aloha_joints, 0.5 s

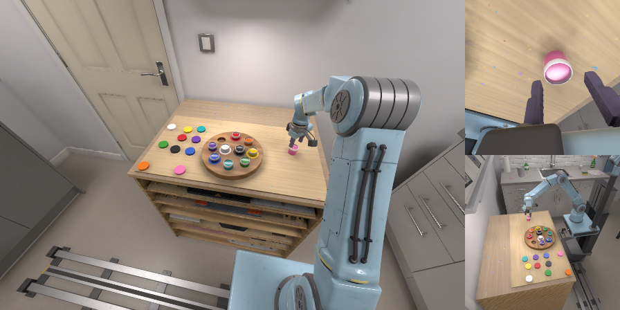R joints -3 33 2 92 -19 64 -57, 599 36 75, 0 0 -100, 70 -71 0, 51. Torso joints 455. Base. Camera 19 199 583, 67 12 -73, 18 -98 0
[-0.048, 0.580, 0.031, 1.613, -0.327, 1.109, -0.991, 0.71, 0.455, 0.000, 0.000, 0.000]

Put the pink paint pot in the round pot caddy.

[-0.048, 0.600, 0.031, 1.630, -0.316, 1.064, -0.973, 0.71, 0.455, 0.000, 0.000, 0.000]
